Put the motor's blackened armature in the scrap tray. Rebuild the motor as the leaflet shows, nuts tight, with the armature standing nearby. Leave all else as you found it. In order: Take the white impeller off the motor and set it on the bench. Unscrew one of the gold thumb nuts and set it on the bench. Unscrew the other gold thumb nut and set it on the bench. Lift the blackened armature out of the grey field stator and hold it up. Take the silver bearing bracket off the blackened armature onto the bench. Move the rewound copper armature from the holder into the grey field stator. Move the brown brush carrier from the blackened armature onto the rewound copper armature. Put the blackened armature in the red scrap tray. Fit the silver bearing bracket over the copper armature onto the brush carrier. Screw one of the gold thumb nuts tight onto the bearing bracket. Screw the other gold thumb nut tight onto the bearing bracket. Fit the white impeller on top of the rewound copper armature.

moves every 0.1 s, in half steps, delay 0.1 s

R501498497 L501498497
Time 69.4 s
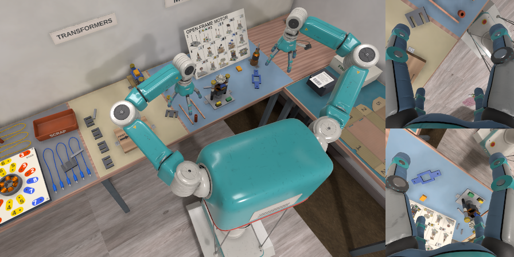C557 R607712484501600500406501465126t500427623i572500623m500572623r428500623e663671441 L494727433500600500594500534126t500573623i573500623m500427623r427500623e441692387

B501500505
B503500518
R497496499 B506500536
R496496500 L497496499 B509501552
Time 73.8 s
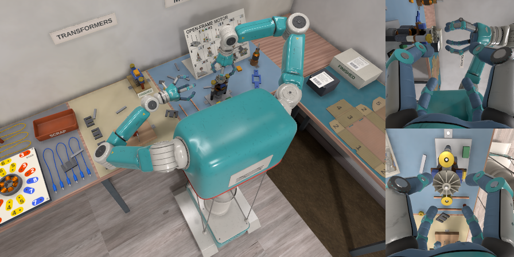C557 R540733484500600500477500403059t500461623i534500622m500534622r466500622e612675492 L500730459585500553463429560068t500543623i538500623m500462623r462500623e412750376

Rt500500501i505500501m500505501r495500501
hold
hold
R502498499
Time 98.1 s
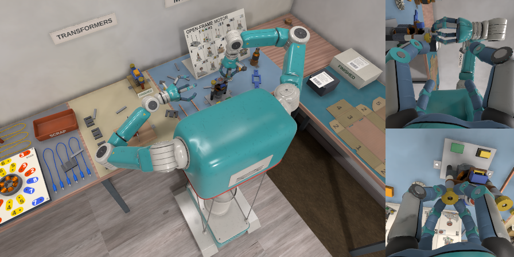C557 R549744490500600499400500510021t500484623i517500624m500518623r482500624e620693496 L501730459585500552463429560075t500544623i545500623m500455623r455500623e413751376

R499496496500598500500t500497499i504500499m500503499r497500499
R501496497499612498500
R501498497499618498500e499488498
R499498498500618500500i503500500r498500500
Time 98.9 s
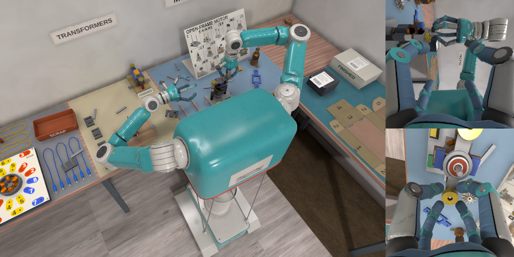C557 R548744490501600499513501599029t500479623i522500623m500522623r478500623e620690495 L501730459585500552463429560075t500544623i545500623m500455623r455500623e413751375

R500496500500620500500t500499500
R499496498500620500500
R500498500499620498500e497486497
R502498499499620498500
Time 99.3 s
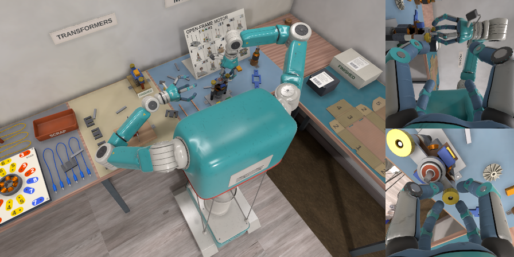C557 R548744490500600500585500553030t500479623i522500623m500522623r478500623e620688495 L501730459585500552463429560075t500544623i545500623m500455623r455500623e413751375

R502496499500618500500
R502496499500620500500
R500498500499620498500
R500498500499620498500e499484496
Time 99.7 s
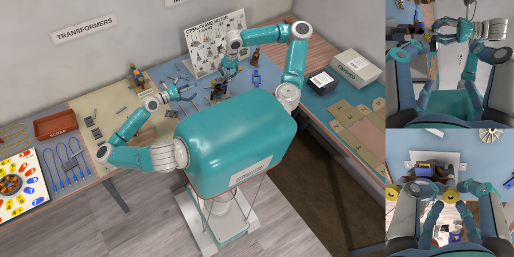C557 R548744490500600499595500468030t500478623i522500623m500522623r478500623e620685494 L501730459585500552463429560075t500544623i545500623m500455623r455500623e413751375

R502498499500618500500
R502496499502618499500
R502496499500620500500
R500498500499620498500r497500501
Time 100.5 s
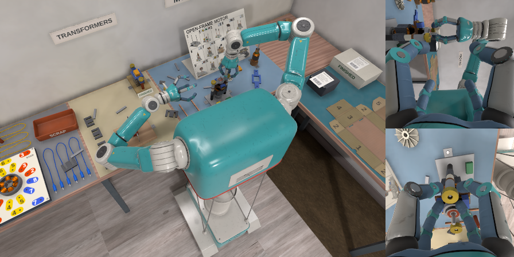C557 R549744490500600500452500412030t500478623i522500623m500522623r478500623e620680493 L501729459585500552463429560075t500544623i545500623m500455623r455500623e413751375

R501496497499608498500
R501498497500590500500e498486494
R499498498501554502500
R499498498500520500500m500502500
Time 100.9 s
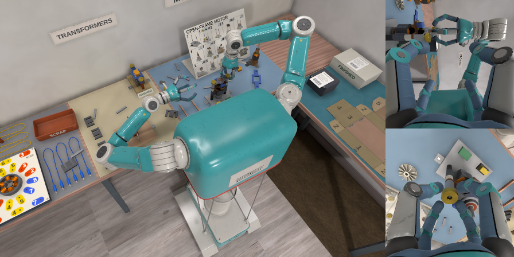C557 R549744490500600500406500466029t500478623i522500623m500521623r478500623e620678492 L501730459585500552463429560075t500544623i545500623m500455623r455500623e413751376

R502496499
hold
Rt500504500i496500500m500496500r504500500
R500498500500498500500r505500500
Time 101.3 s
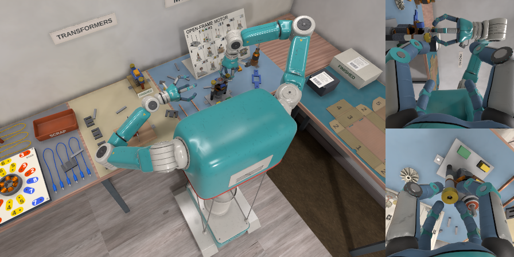C557 R549744490500600500405500469029t500479623i522500623m500522623r478500623e620677492 L501729459585500552463429560075t500544623i545500623m500455623r455500623e413751376

R502498499500490500500t500504500i495500500m500495500r505500500
R502498499500460500500t500504500i495500500m500495500r506500500
R502498499501428502500t500504500i495500500m500499500r506500500
R500498500501402502500t500503500i499500500r501500499
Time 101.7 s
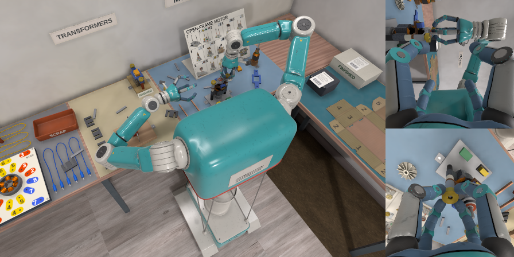C557 R549744490500600500413500451022t500483623i518500623m500518624r483500624e620678492 L501730459585500552463429560075t500544623i545500623m500455623r455500623e413751376

R500498500502388499500t500504498i492500496m500491496r508500496
R499498498502382499500t500509495i485500492m500483492r516500491e497506503
R499498498501380502500t500513492i480500488m500478488r521500488
R500498500501380502500i481500489r520500489
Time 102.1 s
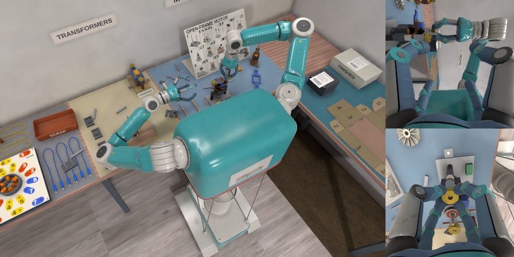C557 R549744490500600500476500403019t500485623i517500623m500517623r484500623e620680493 L501729459585500552463429560075t500544623i545500623m500455623r455500623e413751376

R502498499500380500500t500512493m500480489
R499496498502380499500i482500490
R499496498501382502500e501506502
R499496498501380502500
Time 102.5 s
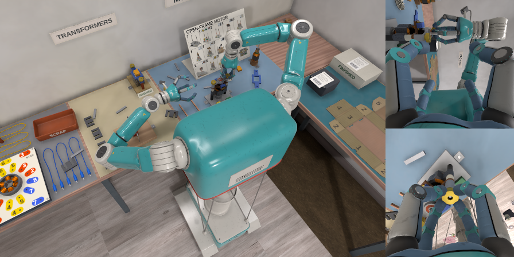C557 R548744490500600500560500420018t500485622i516500622m500517623r484500623e620683494 L501730459585500552463429560075t500544623i545500623m500455623r455500623e413751375

R499496498501380502500
R499498498501380502500
R501496497503382501500e501508502
R501496497503382501500
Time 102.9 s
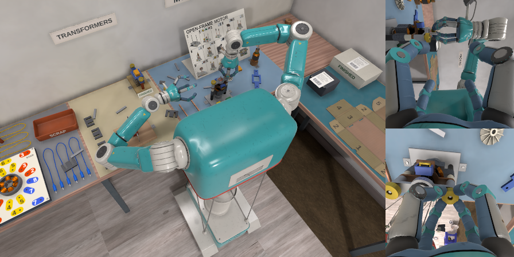C557 R548744490500600499600500495018t500485622i516500622m500517623r484500623e620686494 L501730459585500552463429560075t500544623i545500623m500455623r455500623e413751375

R501498497500380500500
R501498497500380500500
R501498497501380502500e500504500
R501498497501382502500
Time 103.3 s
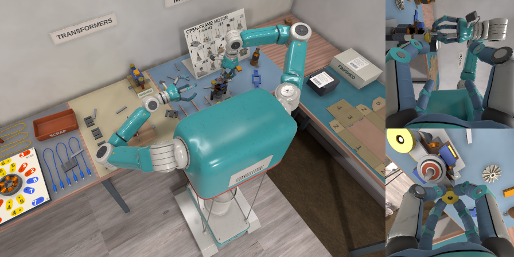C557 R548744490500600500568500573018t500485622i516500622m500517623r484500623e620688495 L501730459585500552463429560075t500544623i545500623m500455623r455500623e413751375

R501496497501382502500
R501498497500380500500
R501498497500380500500
R501498497500380500500e501508502
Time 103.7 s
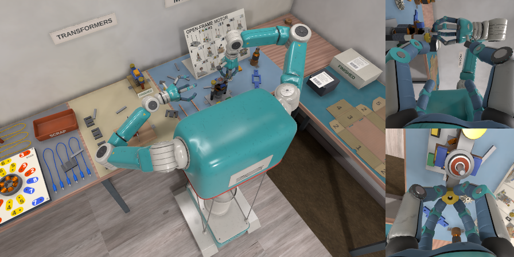C557 R549744490500600500488500599018t500485622i516500622m500517623r484500623e621690495 L501730459585500552463429560075t500544623i545500623m500455623r455500623e413751376

R501498497501380502500
R501498497501380502500
R502498499501382502500
R502498499500394500500e496506501
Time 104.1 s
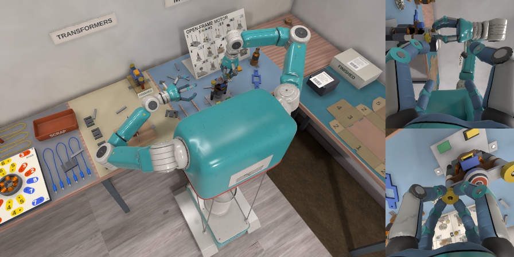C557 R549744490500600500416500554018t500485622i516500622m500517623r484500623e621692495 L501730459585500552463429560075t500544623i545500623m500455623r455500623e413751376

R501498497502410499500
R501498497502446499500
R501498497500478500500
hold
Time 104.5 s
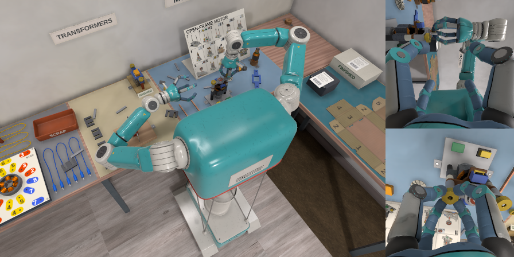C557 R549744490500600500400500504018t500485622i516500622m500517623r484500623e621693496 L501730459585500552463429560075t500544623i545500623m500455623r455500623e413751375

hold
R501498497500504500500t500509495i486500493m500485492r515500492
R501498497500510500500t500503499i495500498m500495498r505500498
R501498497500540500500t500499500i501500500m500501500r499500500
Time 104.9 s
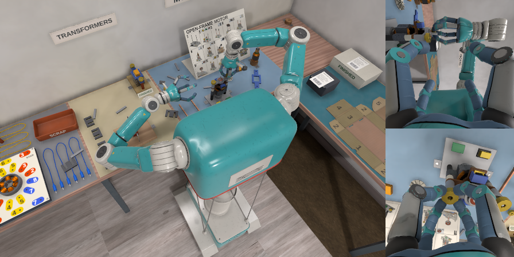C557 R549744490500600500400500504019t500485622i516500622m500517623r484500623e621693496 L501730459585500552463429560075t500544623i545500623m500455623r455500623e413751375

R501498497500574500500t500498500i502500500m500502500r498500500
R501498497500598500500t500497500i503500500m500503500r497500500
R499498498500610500500t500497500i503500500e501486497
R499498498498618501500m500502500r498500500
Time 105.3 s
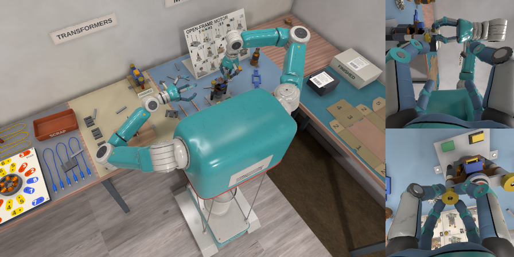C557 R549744490500600500418500557025t500482623i519500623m500520623r481500623e621693496 L501730459585500552463429560075t500544623i545500623m500455623r455500623e413751375

R499496498498620501500r498500500
R499496498499620498500t500499500i501500500
R497498499499620498500t500499500
R499498498500618500500i502500501r499500500e497486497
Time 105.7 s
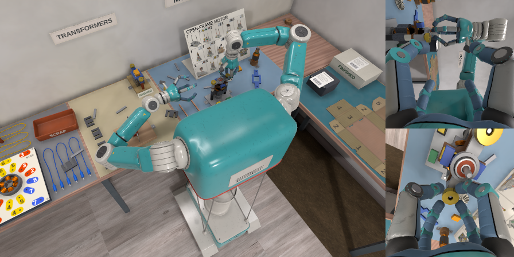C557 R549744490500600500491500600028t500480623i520500623m500521623r479500623e620690495 L501729459585500552463429560075t500544623i545500623m500455623r455500623e413751376

R502498499500620500500t500499501
R500496500500620500500
R500498500500620500500t500499500
R500498500500618500500t500499500e503486497
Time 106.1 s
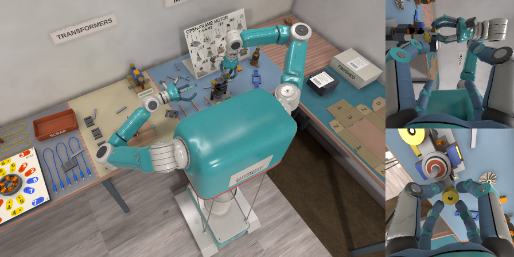C557 R548744490500600500571500570029t500479623i522500623m500521623r478500623e620688495 L501730459585500552463429560075t500544623i545500623m500455623r455500623e413751376

R500496500500620500500
R500496500500620500500
R502498499498618501500
R502498499498618501500e500486496
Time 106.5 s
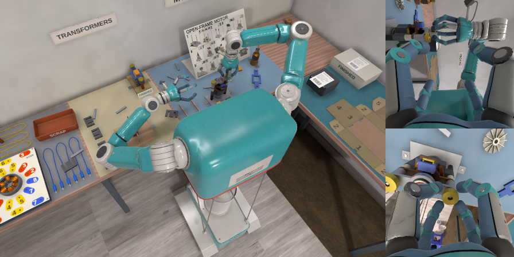C557 R548744490500600500600500490030t500478623i522500623m500521623r478500623e620686494 L501730459585500552463429560075t500544623i545500623m500455623r455500623e413751375

R502496499499620498500
R502496499499620498500
R502498499500620500500
R502498499500618500500
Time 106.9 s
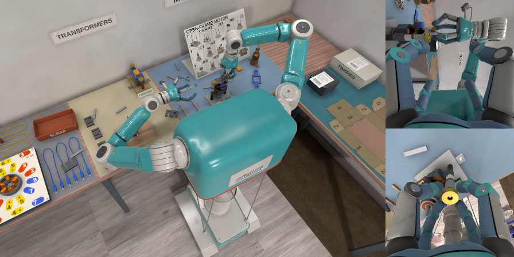C557 R549744491500600500547500411030t500478623i522500623m500521623r480500623e620683493 L501730459585500552463429560075t500544623i545500623m500455623r455500623e413751375

R499498498499618498500e499486496
R501496497499620498500
R502496499500620500500
R502498499500620500500
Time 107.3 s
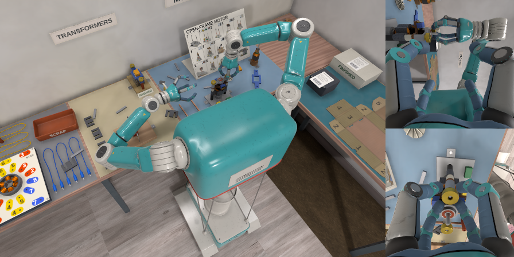C557 R549744490500600500472500404030t500478623i522500623m500521623r478500623e620681493 L501730459585500552463429560075t500544623i545500623m500455623r455500623e413751376

R501498497500616500500
R501496497500606500500e499488496
R501498497498590501500
R501498497498554501500m500501500
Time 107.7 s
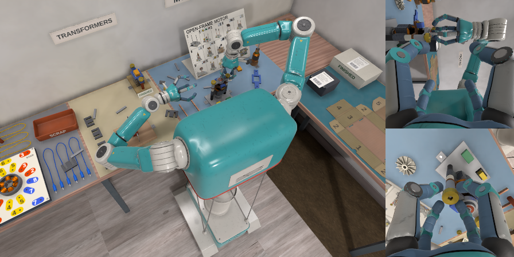C557 R549744490500600500411500454029t500478623i522500623m500521623r478500623e620679492 L501729459585500552463429560075t500544623i545500623m500455623r455500623e413751376

R502498499500520500500
hold
hold
R499498498499498498500t500504500i495500500m500496500r504500500
R499498498499490498500t500505500m500495500r505500500
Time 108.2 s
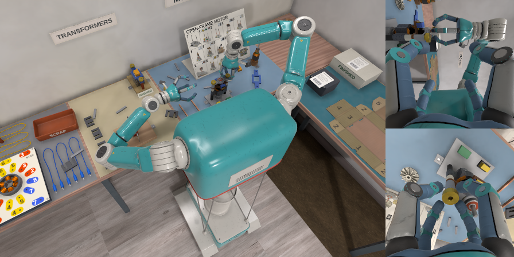C557 R549744490500600500405500469030t500478623i522500623m500522623r478500623e620678492 L501730459585500552463429560075t500544623i545500623m500455623r455500623e413751376

R499498498500460500500t500505500i494500500m500495500r505500500
R499496498500428500500t500505500i494500500m500495500r505500500e498500501
R499496498500402500500t500501499i497500499m500498499r502500499
R499498498501388502500t500506497i490500495m500490495r510500495
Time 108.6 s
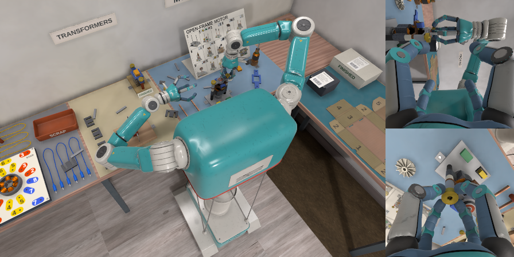C557 R549744490500600499417500444022t500483624i518500624m500519624r482500624e620678492 L501730459585500552463429560075t500544623i545500623m500455623r455500623e413751376

R500498500501382502500t500511494i483500490m500484491r517500491
R500498500501380502500t500514492i479500488m500481489r520500489
R499496498500382500500t500513493e497508503
R499496498501380502500
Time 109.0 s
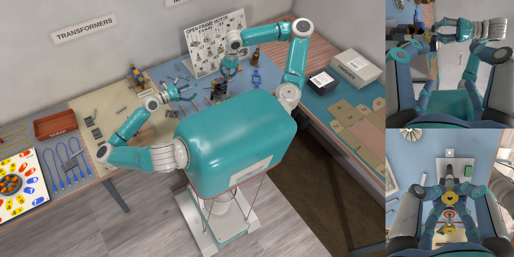C557 R549744490500600499487500401019t500484623i516500623m500517623r484500623e620682493 L501730459585500552463429560075t500544623i545500623m500455623r455500623e413751376

R499496498501380502500
R499496498501380502500r518500490
R497496499501380502500e497510503
R499496498501382502500
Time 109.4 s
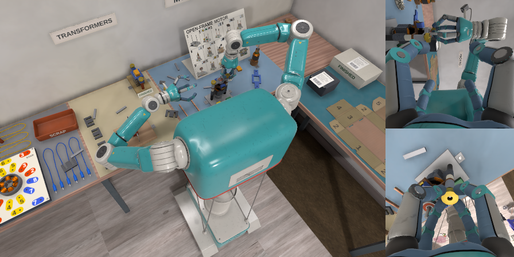C557 R549744490500600499568499427019t500484622i516500623m500517622r484500623e620684494 L501730459585500552463429560075t500544623i545500623m500455623r455500623e413751376

R499496496501382502500
R499496496500380500500e499506503
R499496496500380500500
R499496496501380502500
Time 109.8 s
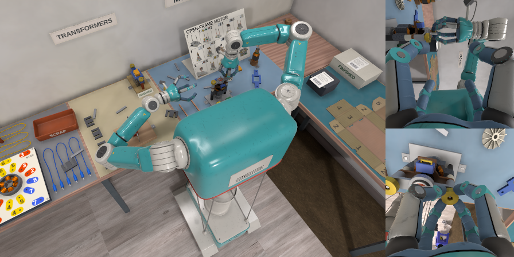C557 R549744490501600499600499505019t500484622i516500623m500517622r484500623e620686494 L501730459585500552463429560075t500544623i545500623m500455623r455500623e413751375

R499496496501380502500
R499496496501380502500e501508502
R499496496500380500500
R500496496500380500500
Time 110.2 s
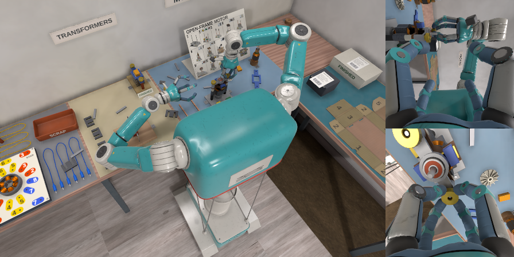C557 R549744490500600500560500580019t500484622i516500623m500517622r484500623e620688495 L501730459585500552463429560075t500544623i545500623m500455623r455500623e413751375

R500496496501382502500
R500496496499382503500e503510501
R500496496500380500500
R500496496500380500500
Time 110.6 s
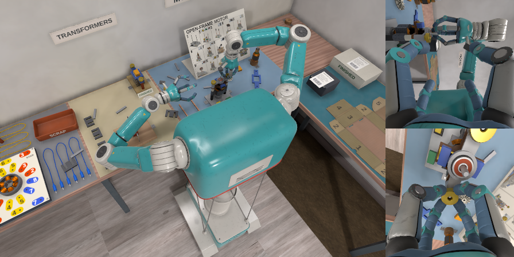C557 R549744490500600500477500597019t500484622i516500623m500517622r484500623e620691495 L501730459585500552463429560075t500544623i545500623m500455623r455500623e413751376

R501496497500380500500e501508502
R501496497500382500500
R501496497500394500500
R501496497500410500500
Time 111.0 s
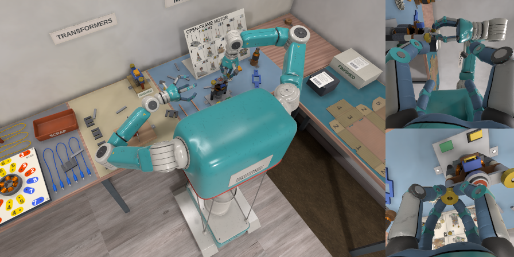C557 R549744490500600500411500545019t500484622i516500623m500517622r484500623e620693496 L501729459585500552463429560075t500544623i545500623m500455623r455500623e413751375

R501496497500446500500
R501496497500480500500
hold
hold
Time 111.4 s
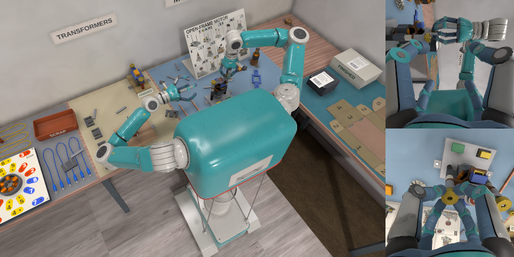C557 R549744490501600500400501504019t500484622i516500623m500517622r484500623e620694496 L501730459585500552463429560075t500544623i545500623m500455623r455500623e413751375

R501496497500502500500t500509495i485500492m500486493r515500492
R501496497500510500500t500503499i495500498m500495498r505500498
R501496497500540500500t500499500i501500500m500501500r499500500e501488497
R501496497500574500500t500498500i502500500m500502500r498500500
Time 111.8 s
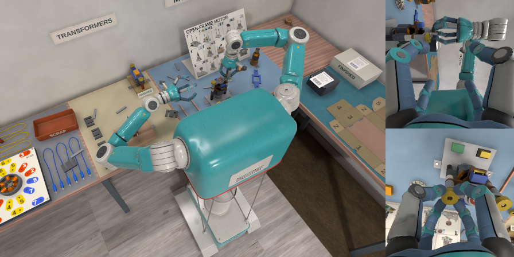C557 R549744490501600500400501506020t500484623i516500623m500517622r483500623e620694496 L501730459585500552463429560075t500544623i545500623m500455623r455500623e413751375

R500498496500598500500t500497500i503500500m500503500r497500500
R501498497500612500500
R501498497500620500500
R499496498500622500500e501486497
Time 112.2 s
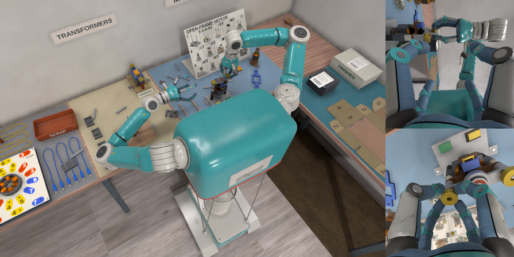C557 R549744490500600500425500566026t500481623i519500623m500520623r480500623e620692496 L501730459585500552463429560075t500544623i545500623m500455623r455500623e413751376

R499498498499620498500t500499500i502500500r499500500
R499498498499620498500i504500500
R499498498500622500500t500499500i502500500m500501500r499500500
R500496500500622500500e503486497
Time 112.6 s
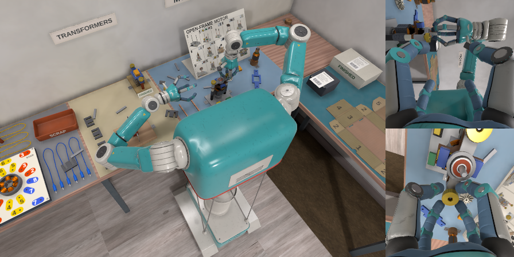C557 R548744490501600500504500600027t500480623i521500623m500521623r479500623e620690495 L501730459585500552463429560075t500544623i545500623m500455623r455500623e413751376

R500496500500620500500
R500498500500620500500t500499500
R500498500500620500500
R500496500499622498500e501486497
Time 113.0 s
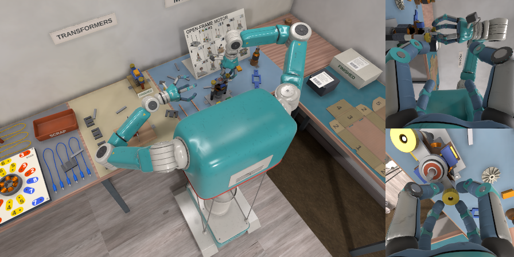C557 R548744490500600500586500550029t500479623i522500623m500521623r479500623e620687495 L501730459585500552463429560075t500544623i545500623m500455623r455500623e413751376

R500496500499622498500
R502498499500620500500r499500500
R502498499500620500500
R502498499499620498500e499486496
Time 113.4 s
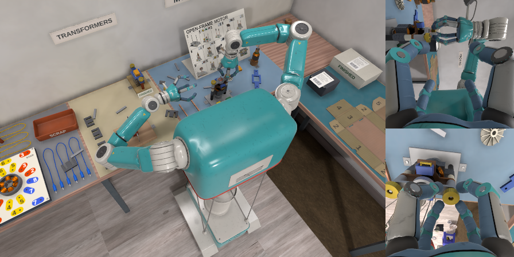C557 R548744490500600500597500475030t500478623i522500623m500521623r479500623e620685494 L501730459585500552463429560075t500544623i545500623m500455623r455500623e413751376

R502498499499622498500
R502496499502620499500
R500496500502608499500
R499498498500590500500
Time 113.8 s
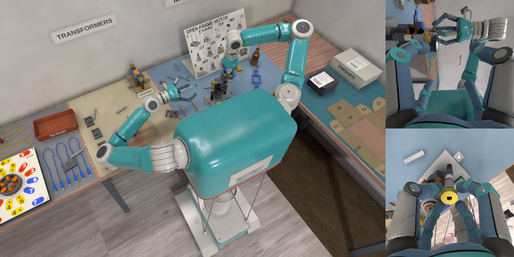C557 R549744490500600500542500409030t500478623i522500623m500521623r480500622e620683493 L501729459585500552463429560075t500544623i545500623m500455623r455500623e413751376

R499498498500556500500
hold
hold
R502498499500500500500
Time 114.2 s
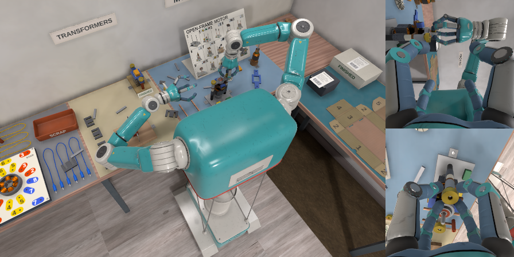C557 R548744490500600500500500400030t500478623i522500623m500521623r478500623e620682493 L501730459585500552463429560075t500544623i545500623m500455623r455500623e413751376

Rt500504500i496500500m500497500r504500500
R502496499500498500500i495500500m500496500r505500500
R502496499500490500500t500504500m500496500
R502498499501460502500t500504500i495500500m500496500r505500500e504498499
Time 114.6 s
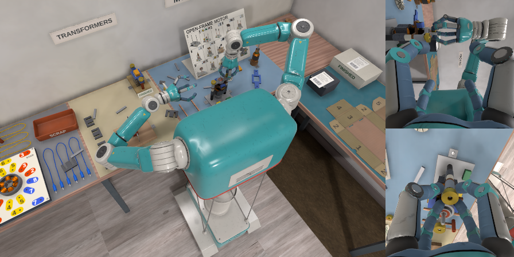C557 R549744490500600500500500400025t500481623i519500623m500520623r480500623e620682493 L501730459585500552463429560075t500544623i545500623m500455623r455500623e413751376

R500498500501426502500t500504500i499500500m500500501r505500500
R499498498500400500500t500503500m500501500r500500499
R499498498500388500500t500506496i488500494m500488494r511500494
R501498497501380502500t500513492i477500487m500477487r521500487
